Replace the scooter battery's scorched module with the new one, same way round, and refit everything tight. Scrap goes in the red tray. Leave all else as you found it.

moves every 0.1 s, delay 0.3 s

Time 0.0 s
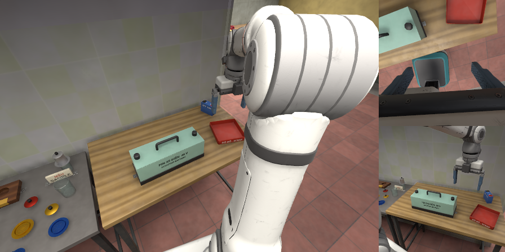C541 R530598382500600500596500529110e522519292 E483541

hold
B502500496
B506500484
B512500466
R501501501 B518499447
B522499429
R501500500 B526498416
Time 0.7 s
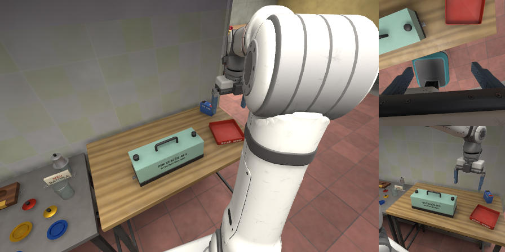C541 R530598382500600500596500529110e522519292 E483541

R501500500 B528497407
B529496402
B527495404
B523495412
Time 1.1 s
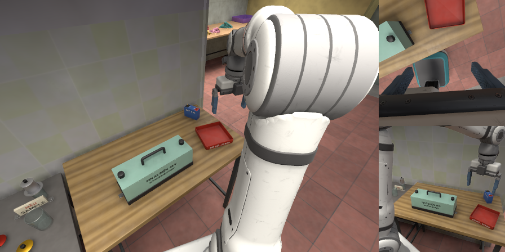C541 R531598382500600500596500529110e522519291 E483541

B520491432
B514490458
B506489478
R498498498
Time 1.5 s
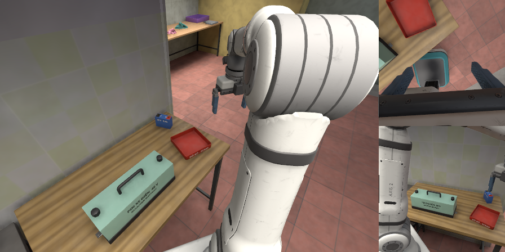C541 R531598382500600500596500529110e522519292 E483541

hold
hold
R499500500
hold
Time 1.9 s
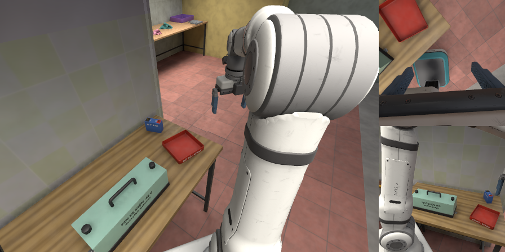C541 R530598382500600500596501529110e522519293 E483541

hold
hold
B500500500 E509504
E532514
E562527
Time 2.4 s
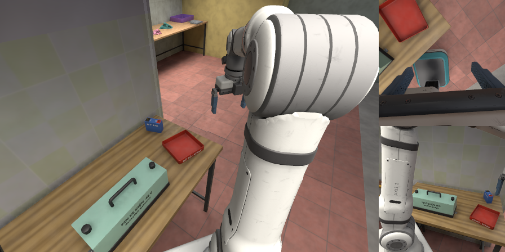C541 R530598382500600500596500529110e522519292 E483541

E584537
E588539
E569531
hold
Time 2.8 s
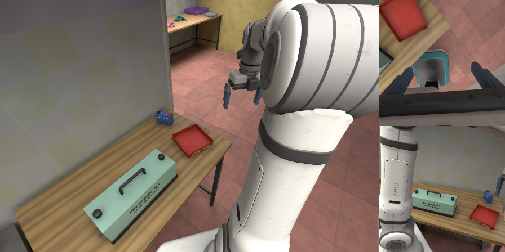C544 R547597378500600500598500519110e529518290 E489544

hold
hold
hold
hold
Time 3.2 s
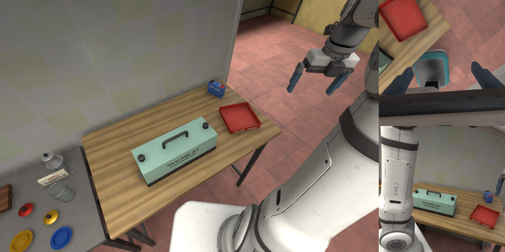C552 R591594356499600500599500487110e546515278 E507552

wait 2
R494502500500503500460
R486505500500507499460
R474509501500514499460
R463513501501519500460
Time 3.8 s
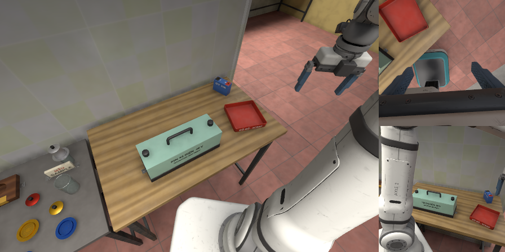C552 R593594354499600500599500485110e547515277 E508553

R455517501501523500460
R450518501500526500460
R449518501500527501461
R449519501500527501500
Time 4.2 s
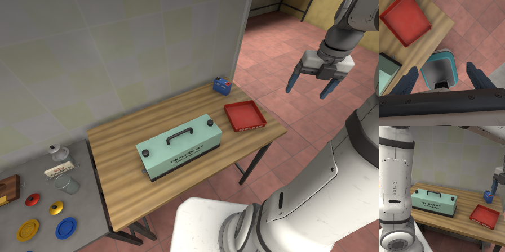C552 R580599354500600500593500463082e542514273 E508553

R449519501501526501500
R448519501501526501500
R449519501500527501500
R449519501500527501500
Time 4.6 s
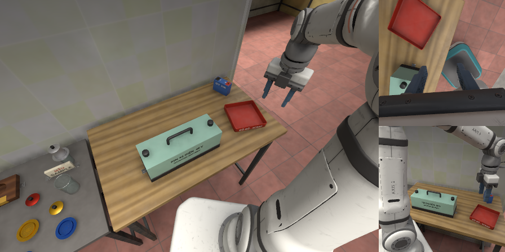C552 R561606354501600500574499433051e539514271 E508553

R448519502500527501500
R449518501501527501500
R452518501501525501500
R458516501500522501500
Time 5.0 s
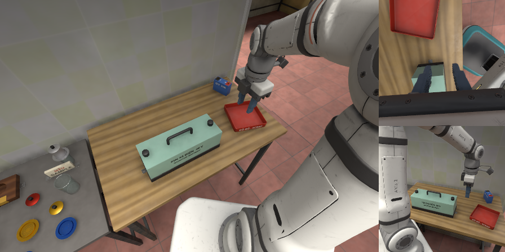C552 R539614355501600500543499410039e537514272 E508553

R469511501500516501500
R481507501500510501500
R491503500
hold
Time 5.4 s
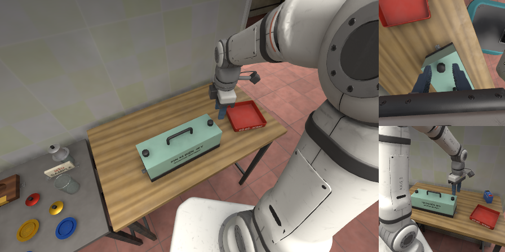C552 R519622355501600500507500400039e533515277 E508553

R500500500500500500500
hold
hold
R500503501500511500500
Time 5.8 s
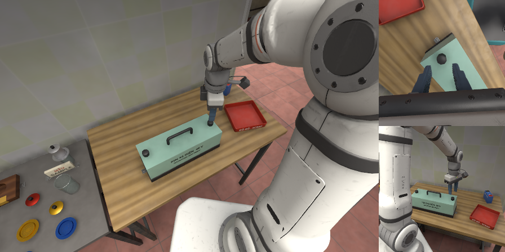C552 R514624355500600500498500400039e532515279 E508553

R500507501500524501500
R500514500500535501500
R500519500501541500500
R500519500501544500500
R500516500500544500500
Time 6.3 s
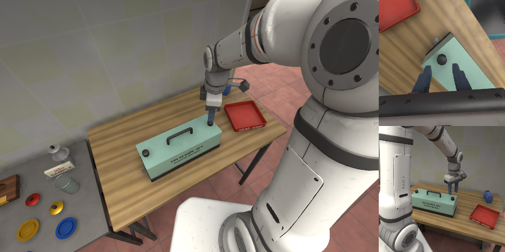C552 R514625355500600500481500402039e531515280 E508553

R501511500500538500500
R500508500500529500461
R500504500500516500500
R500502500500506500500
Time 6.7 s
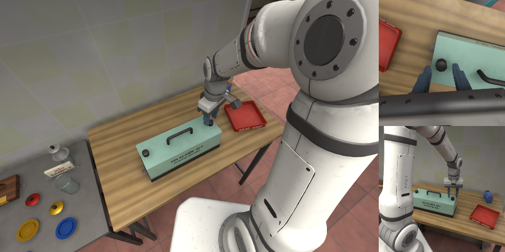C552 R514633355500600500422500437039e530517285 E508553

hold
hold
hold
hold
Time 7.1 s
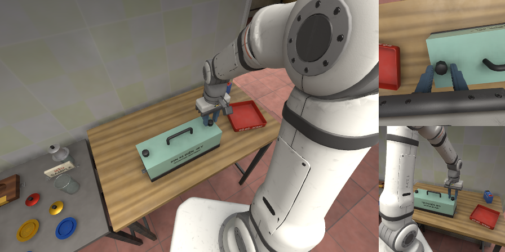C552 R514635355500600500411500455027e530517286 E508553

hold
R499499499500476500500
R499499499500453500500
R499499499500444500500
R500499499500444500500
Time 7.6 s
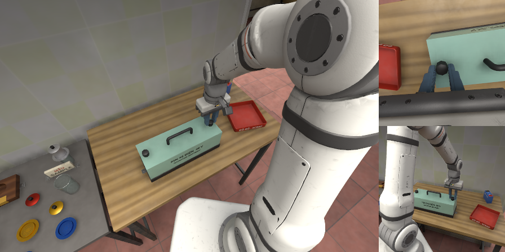C552 R514635355500600500412500452023e530517286 E508553

R500499499500444500500
R500499500500445500500
R500499500500445499500
R500499500500444499500
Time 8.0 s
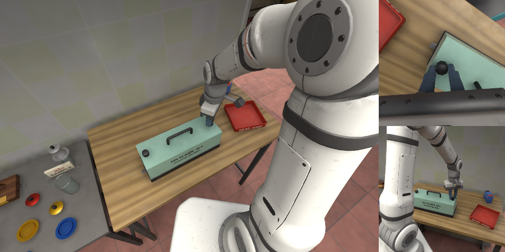C552 R514635355500600500475500403023e530517286 E508553

R500499501500444500500
R500499501500444500500
R500499501500445499500
R500499501500445499500
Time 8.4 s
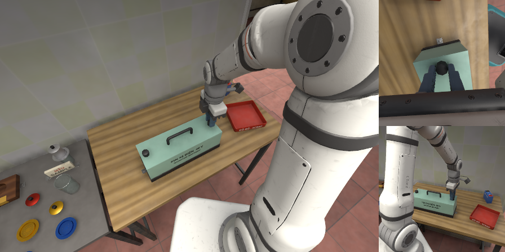C552 R514635355500600500545500411023e530517286 E508553

R499499501500444499500
R499499502500444499500
R499499502500444499500
R498499502500445499500
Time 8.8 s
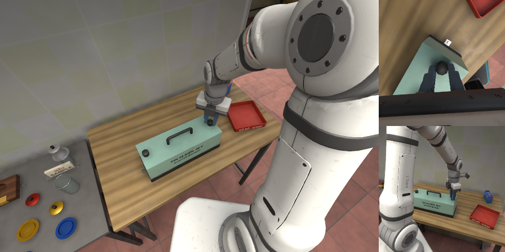C552 R514635355499600500596501473023e530517286 E508553

R498499502501445500500
R498499502501444500500
R498499501501444500500
R497499501501444500500
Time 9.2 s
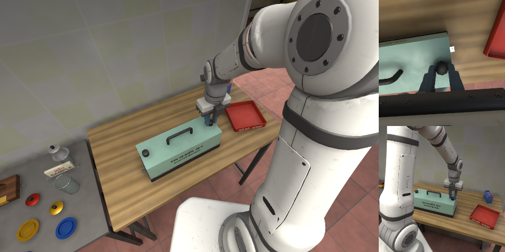C552 R514635355500600499585501552023e530517286 E508553

R497499501501444500500
R497499501501445500500
R497499500500445501500
R497499500500444501500
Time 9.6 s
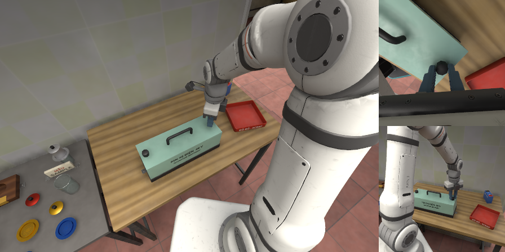C552 R515635355501600499519501598023e530517286 E508553

R497499500500444500500
R497499499500444500500
R498499499500444500500
R498499499499448500500
